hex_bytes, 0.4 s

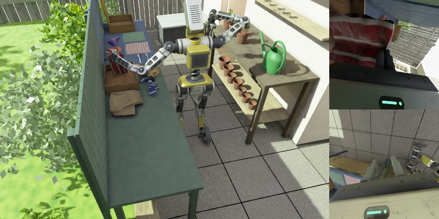R 408 977 2228, -4 97 26, 50 24 -83, 40. L -493 1065 1987, -19 38 91, -8 -92 37, 4. Base. Camera 2112, -2 66 75, 100 3 0

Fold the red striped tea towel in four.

800800800800800800A287FC8028067F6800802F1C800800800
